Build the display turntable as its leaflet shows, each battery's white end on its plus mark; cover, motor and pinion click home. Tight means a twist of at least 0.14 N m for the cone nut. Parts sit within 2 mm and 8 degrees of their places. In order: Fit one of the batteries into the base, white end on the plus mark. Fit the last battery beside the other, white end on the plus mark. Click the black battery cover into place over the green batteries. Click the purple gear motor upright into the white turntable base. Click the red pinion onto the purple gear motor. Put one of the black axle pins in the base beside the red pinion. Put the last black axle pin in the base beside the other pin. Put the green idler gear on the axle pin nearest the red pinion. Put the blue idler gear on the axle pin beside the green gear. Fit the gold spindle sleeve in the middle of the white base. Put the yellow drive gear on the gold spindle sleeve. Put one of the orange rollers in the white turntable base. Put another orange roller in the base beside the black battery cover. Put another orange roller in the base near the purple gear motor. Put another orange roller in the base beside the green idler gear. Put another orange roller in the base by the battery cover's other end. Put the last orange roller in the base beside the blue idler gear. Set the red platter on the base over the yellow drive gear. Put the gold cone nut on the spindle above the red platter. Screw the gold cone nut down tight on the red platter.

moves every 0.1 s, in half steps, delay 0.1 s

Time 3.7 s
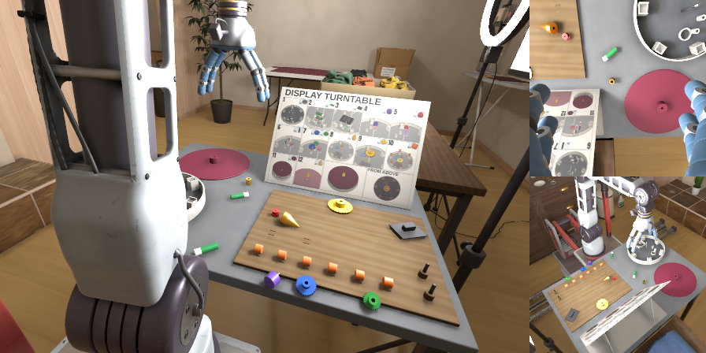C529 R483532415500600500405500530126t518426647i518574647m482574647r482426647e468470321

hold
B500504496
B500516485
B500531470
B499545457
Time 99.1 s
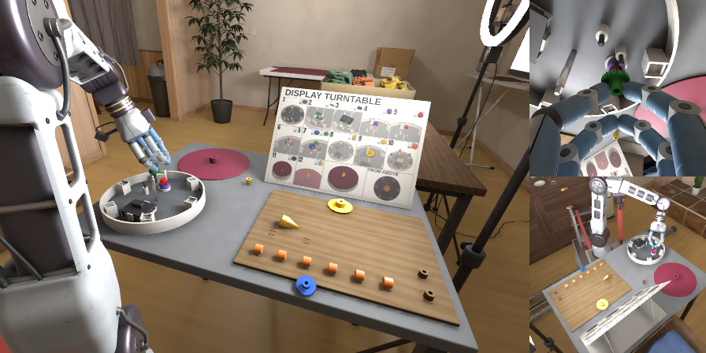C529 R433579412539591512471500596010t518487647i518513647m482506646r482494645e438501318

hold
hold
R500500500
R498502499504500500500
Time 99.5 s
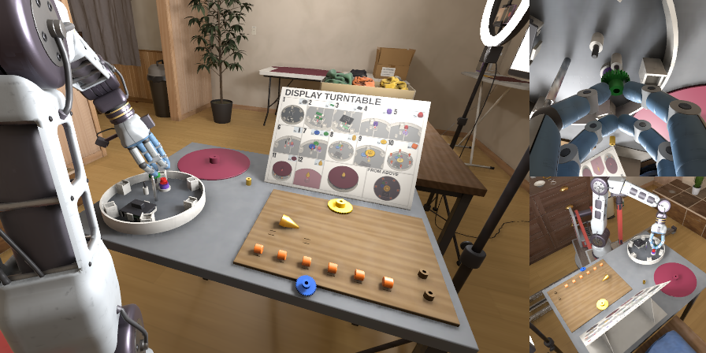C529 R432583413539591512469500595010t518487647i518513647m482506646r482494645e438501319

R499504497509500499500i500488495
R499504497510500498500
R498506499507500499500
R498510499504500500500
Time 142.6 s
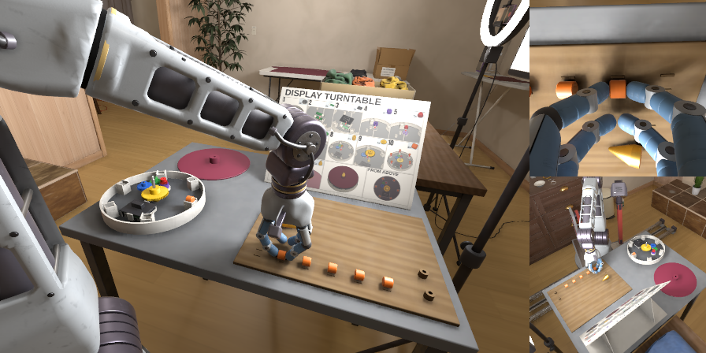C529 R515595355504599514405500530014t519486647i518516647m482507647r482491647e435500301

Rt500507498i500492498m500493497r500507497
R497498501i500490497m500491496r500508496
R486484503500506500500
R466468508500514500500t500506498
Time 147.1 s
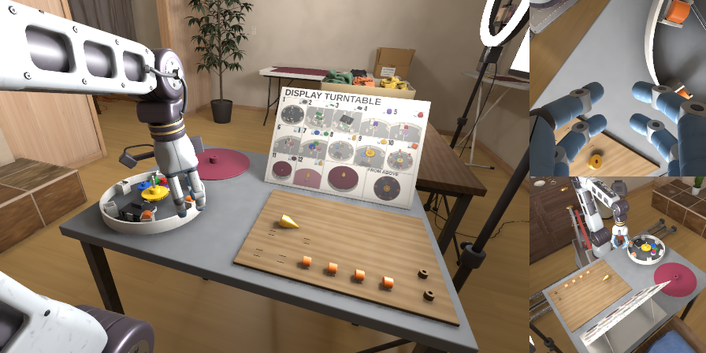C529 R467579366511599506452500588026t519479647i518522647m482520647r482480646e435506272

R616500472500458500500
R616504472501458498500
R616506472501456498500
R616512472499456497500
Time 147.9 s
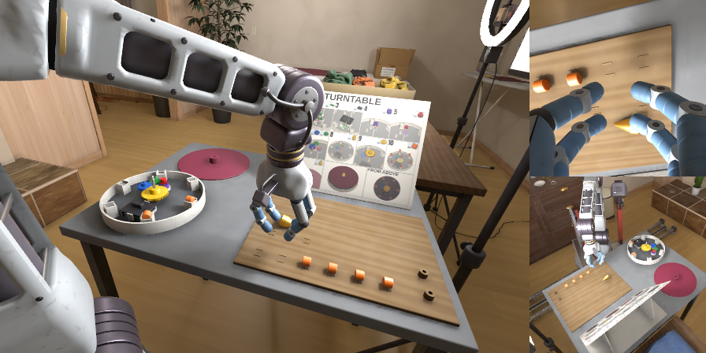C529 R515582355505599513410499543025t519479647i518521647m482520647r482480646e430501297

R562538487501478498500
R534534492499488497500
R514520497
hold
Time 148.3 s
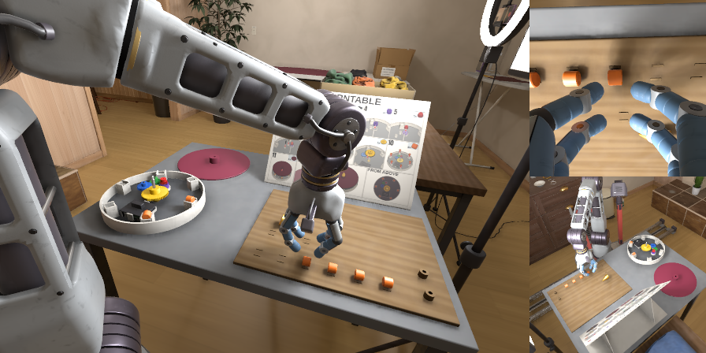C529 R526589352504599514405499530025t519479647i518521647m482520647r482480646e441500304

hold
hold
R500512500
R498522499
R498526499
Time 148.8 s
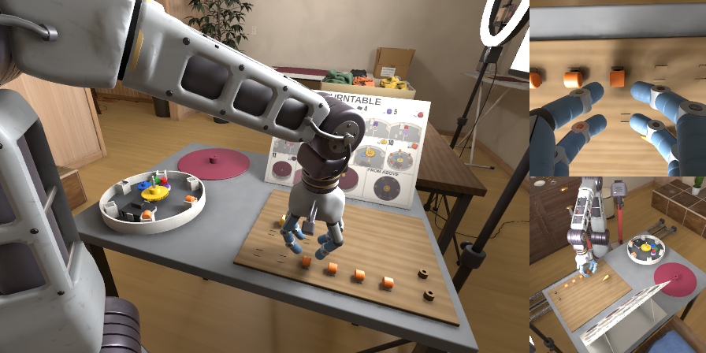C529 R527591352505599514405500530025t519479647i518521647m482520647r482480646e442500305

R500522500
R500514500
R500506500
hold
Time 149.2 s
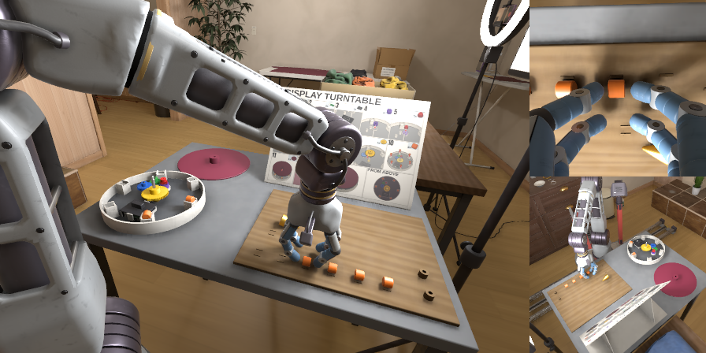C529 R526595352504599514405500530025t519479647i518521647m482520647r482480646e443500305

hold
Rt500503500i500498500m500498500r500501500
Rt500506499i500495500m500495500r500505500
Rt500506500i500495500m500495500
Rt500506500i500495500m500495500r500505500
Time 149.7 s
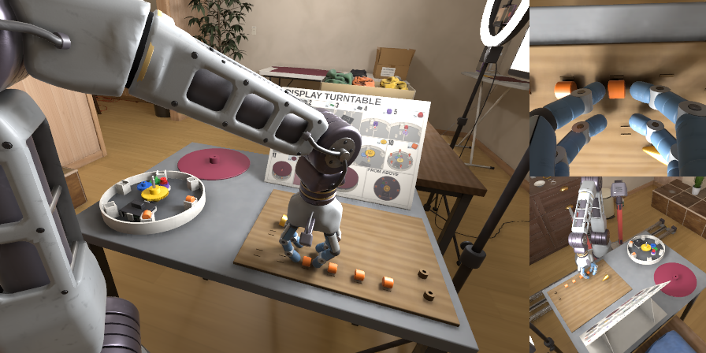C529 R526596352505599514405500530021t519482647i518519647m482519647r482481646e443500305

Rt500505500i500495500m500494500r500505500
Ri500495500m500495500r500505500
Rt500500499i500499500m500494500r500505500
Ri500500499m500494500r500505500
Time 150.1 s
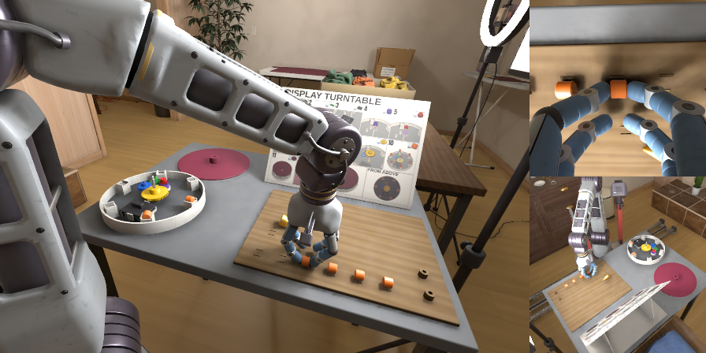C529 R526595352505599514405500530013t519487647i518516647m482512647r482487647e443500305

Rm500494500r500505500
Rm500495500r500505500
Ri500498499m500498499r500501500
Rt500504499i500493498m500494497r500505498
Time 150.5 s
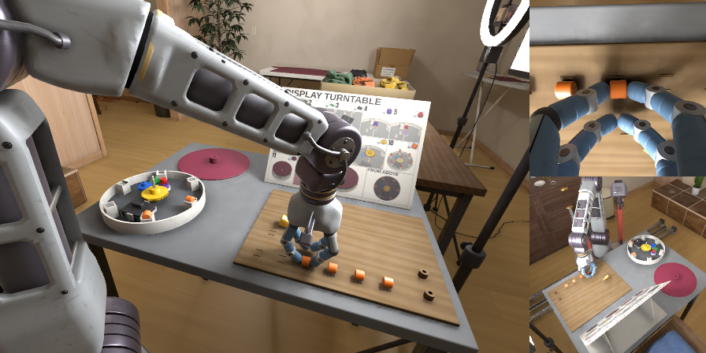C529 R526596352505599514405500530015t519486646i518516647m482506647r482492647e443500305

R499496502t500506498i500490497m500492495r500508496
R490482509502496501500
R476466520500492500500m500492496
R449460544498482499500t500506498
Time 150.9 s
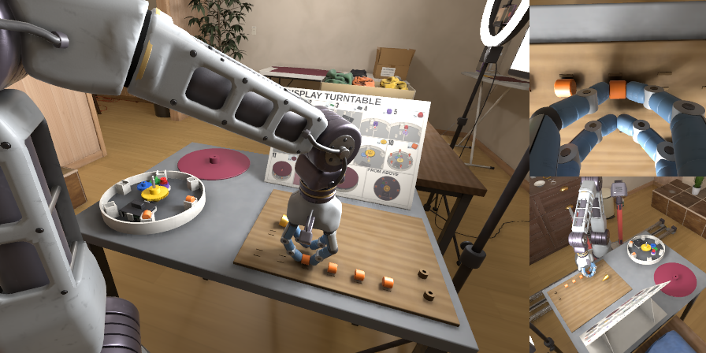C529 R526594352504599514404500529012t519486646i518514646m482505646r482493646e442500305

R423464565498470499500
R409472577499464502500
R406478580499464502500
R404484584499464502500
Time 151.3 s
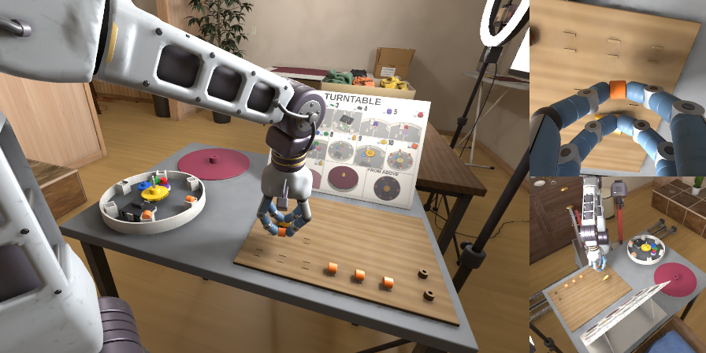C529 R511586365502599514401501510012t519487646i518515646m482505646r482493646e437500301

R402488585499462502500
R402492585501462503500
R403492583501462503500
R404494586501462503500
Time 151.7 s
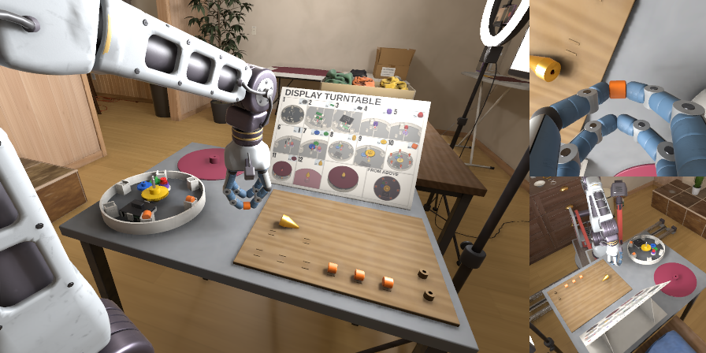C529 R493584380499599512401501487012t519487646i518515646m482505646r482493646e438500299

R402498585501462503500
R402500585503462503500
R404502586503462503500
R407508583503464503500
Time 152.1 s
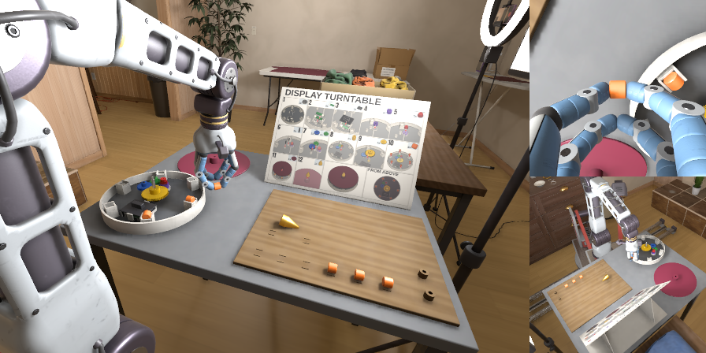C529 R470582401494599512410500457012t519487646i518515646m482505646r482493646e443500305

R415512575504468502500
R436514556502476501500
R461516536501484503500
R482512518501492503500
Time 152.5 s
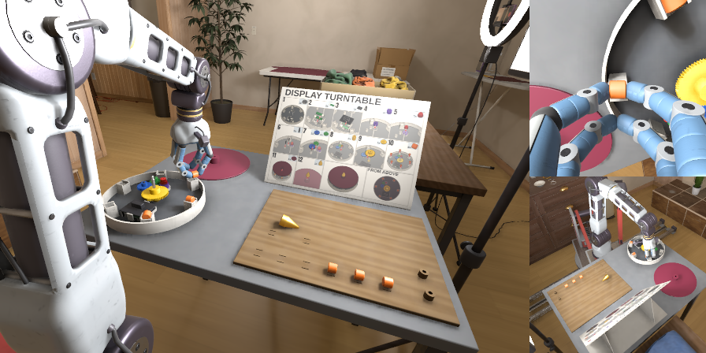C529 R452584416491599511422500438012t519487646i518515646m482505646r482493646e444501317

hold
R500500500502500501500
hold
R500500500
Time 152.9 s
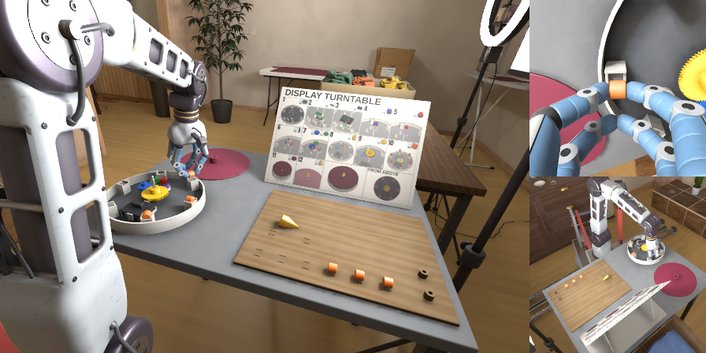C529 R450586418490599511424500435012t519487646i518515646m482505646r482493646e444501319

R502504501
R504508502500498500500
R502510501
R500508500
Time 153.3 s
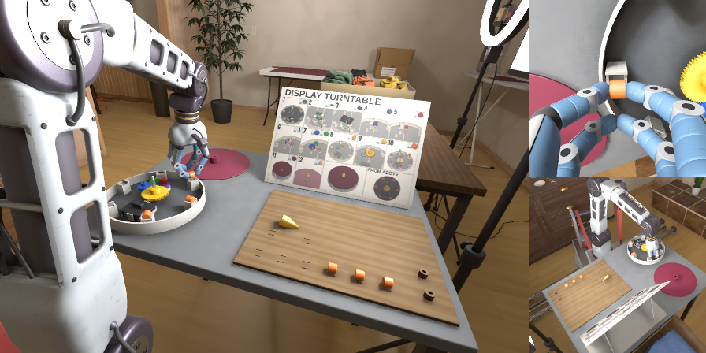C529 R450587418490599512425500434012t519487646i518515646m482505646r482493646e445501319

R500508500
R502510501
R500512500
R500510500
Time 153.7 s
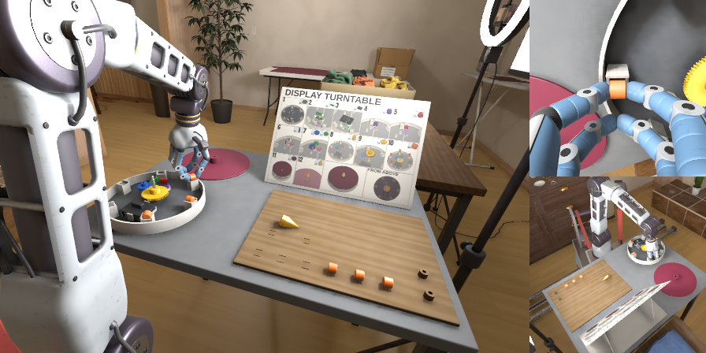C529 R450589418490599512425500434012t519487646i518515646m482505646r482493646e445501320

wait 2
Rt500505498i500494498m500494498r500505498
R500500500t500502499i500498499m500498499r500502499
Rt500499500i500501500m500501500r500499500
hold
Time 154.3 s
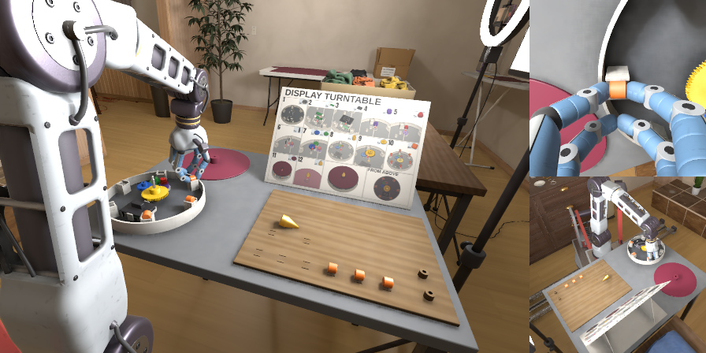C529 R450590418490599511425500434012t519487646i518515646m482506646r482493646e445501320

Rt500499500m500501500r500499500
R500496500t500499500i500501500m500501500r500499500
R506478496500502500500t500497500i500503500m500503500r500497500
R519460486500506500500t500493500i500507500m500509500r500491500
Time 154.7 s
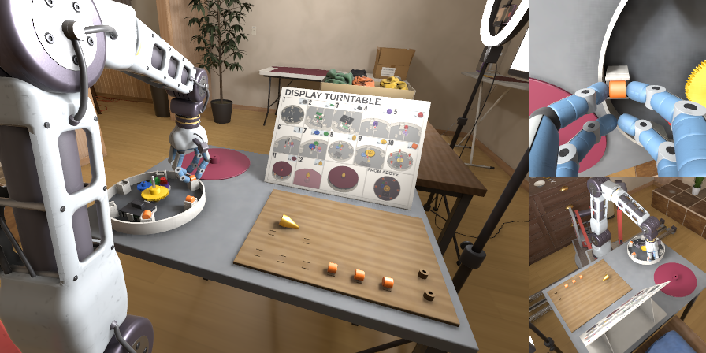C529 R450589418490599512425500434016t519485647i518517647m482507646r482491646e445501320

R548458462498516499500m500512500r500489500
R576466436498526499500t500497500i500503500
R592478424498532499500m500507500
R598486421498534499500i500498500
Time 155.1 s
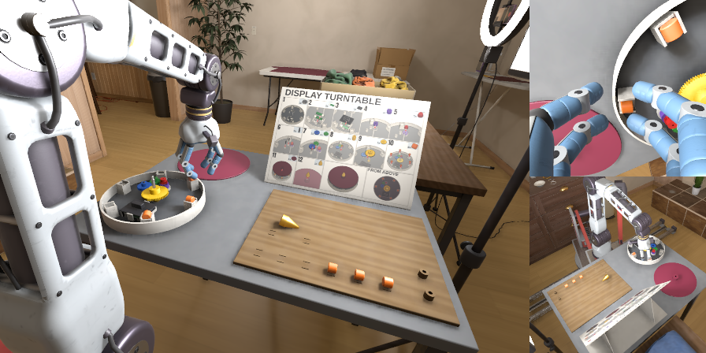C529 R463581408491599512416500445027t519479647i518522647m482518646r482481646e444500312

R600492420496534498500
R601494419497534497500
R601498419499534497500
R603500419499534497500
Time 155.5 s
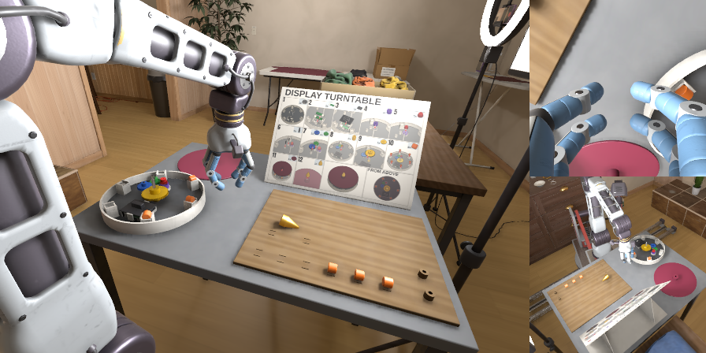C529 R484579391495599513405500468025t519479647i518521647m482520646r482480646e441500302

R603504419498534499500
R600506420498534499500
R600508420499534497500
R602510421499534497500
